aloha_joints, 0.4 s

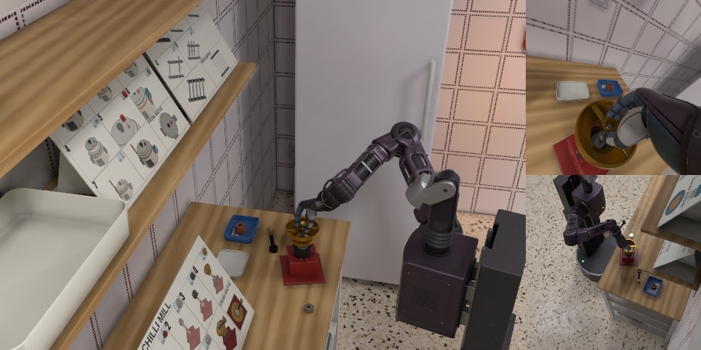R joints 133 46 -123 131 69 -70 122, 469 -128 172, 16 26 -95, 88 -48 1, 21, tips 13 21 104, 20 54 105, 6 55 106, -8 36 47, -18 36 43. Torso joints 599. Base. Camera -122 1212 1281, 40 -75 -53, -89 -46 -3
[2.320, 0.808, -2.152, 2.287, 1.199, -1.227, 2.123, 0.26, 0.013, 0.021, 0.104, 0.020, 0.054, 0.105, 0.006, 0.055, 0.106, -0.008, 0.036, 0.047, -0.018, 0.036, 0.043, 0.599, 0.000, 0.000, 0.000]

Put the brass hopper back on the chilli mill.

[2.314, 0.808, -2.153, 2.284, 1.193, -1.224, 2.123, 0.08, 0.014, 0.039, 0.099, 0.019, 0.047, 0.103, 0.005, 0.044, 0.101, -0.008, 0.036, 0.047, -0.018, 0.036, 0.043, 0.599, 0.000, 0.000, 0.000]
